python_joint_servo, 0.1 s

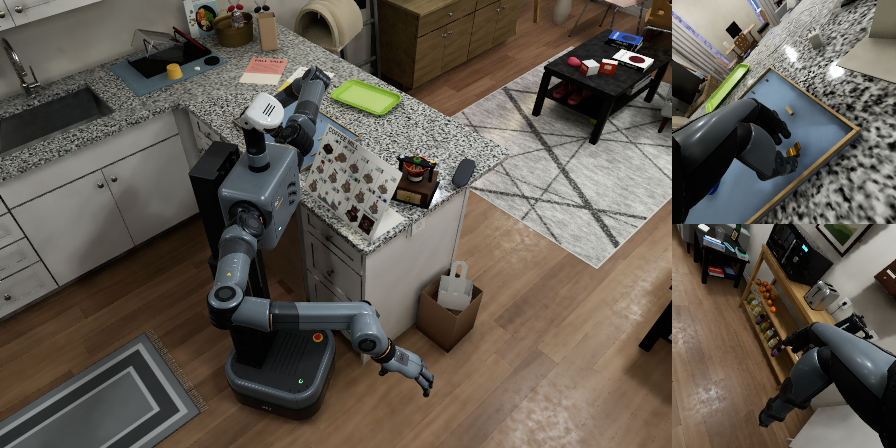R joints 52 93 -52 98 86 -51 20, 627 -446 228, 0 0 -100, 100 7 0, 96, tips 16 -13 122, 29 106 123, 6 107 124, -18 107 121. L joints 116 107 106 93 -76 -72 -136, -96 588 42, 0 0 -100, -64 -77 0, 29, tips 17 -24 123, 26 -70 124, 6 -70 124, -13 -40 67. Torso joints 755. Base. Camera 686 -1133 1494, -23 66 -71, 95 30 -2
right.servo_j([0.903, 1.615, -0.907, 1.707, 1.498, -0.888, 0.342])
right.gripper.move(0.096)
right.move_thumb(0.016, -0.013, 0.122)
right.move_index(0.029, 0.106, 0.123)
right.move_middle(0.006, 0.107, 0.124)
right.move_ring(-0.018, 0.107, 0.121)
left.servo_j([2.033, 1.873, 1.844, 1.628, -1.334, -1.259, -2.377])
left.gripper.move(0.029)
left.move_thumb(0.017, -0.024, 0.123)
left.move_index(0.026, -0.070, 0.124)
left.move_middle(0.006, -0.070, 0.124)
left.move_ring(-0.013, -0.040, 0.067)
torso.move(0.755)
base.move(0.000, 0.000, 0.000)

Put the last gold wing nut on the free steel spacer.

right.move_thumb(0.017, -0.012, 0.122)
right.move_index(0.029, 0.107, 0.123)
left.servo_j([2.050, 1.910, 1.862, 1.602, -1.338, -1.227, -2.396])
left.move_middle(0.006, -0.069, 0.124)
